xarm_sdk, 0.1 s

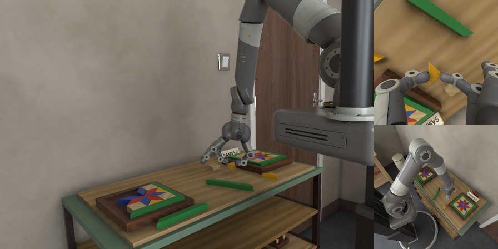R 519 60 861, 9 15 -98, 49 85 18, 22, tips 0 -25 158, 30 111 168, 0 20 161, -30 111 168. Base. Camera -400 635 1182, 91 -39 -14, -40 -92 -5
arm.set_servo_cartesian([519.0, 59.6, 860.8, 169.7, 0.3, 150.0])
arm.set_gripper_position(121)
arm.move_thumb(0.0, -25.3, 157.9)
arm.move_index(30.3, 110.7, 167.5)
arm.move_middle(0.0, 19.6, 160.5)
arm.move_ring(-30.3, 110.7, 167.7)
base.move(0.0, 0.0, 0.0)

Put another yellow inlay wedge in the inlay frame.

arm.set_servo_cartesian([510.7, 86.3, 882.5, 170.1, -0.1, 144.0])
arm.set_gripper_position(39)
arm.move_thumb(0.0, -23.5, 157.2)
arm.move_index(30.3, 111.3, 167.4)
arm.move_middle(0.0, 16.4, 159.2)
arm.move_ring(-30.3, 110.2, 167.9)
